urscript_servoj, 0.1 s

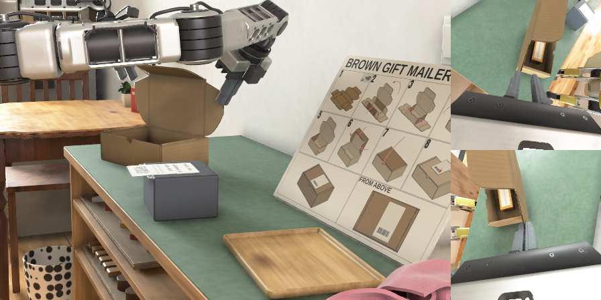R joints 96 39 -90 62 -54 84 -70, 554 -181 159, -5 57 -82, 100 6 -2, 2. L joints 108 41 -106 73 -39 73 -57, 529 141 189, -4 -64 -76, -99 -10 13, 22. Torso joints 322. Base. Camera -436 -1244 340, 67 71 -20, 73 -68 1
servoj([1.6783, 0.6778, -1.5774, 1.0757, -0.9433, 1.4740, -1.2238]) # right
rq_move(251) # right
servoj([1.8807, 0.7165, -1.8472, 1.2751, -0.6852, 1.2769, -0.9936]) # left
rq_move(204) # left
set_torso([0.322])
set_base([0.000, 0.000, 0.0000])

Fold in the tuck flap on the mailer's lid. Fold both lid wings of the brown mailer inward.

servoj([1.6786, 0.6763, -1.5778, 1.0740, -0.9435, 1.4753, -1.2236]) # right
rq_move(254) # right
servoj([1.9119, 0.6940, -1.8633, 1.2907, -0.7740, 1.2600, -1.0247]) # left
set_base([0.000, 0.000, 0.0002])
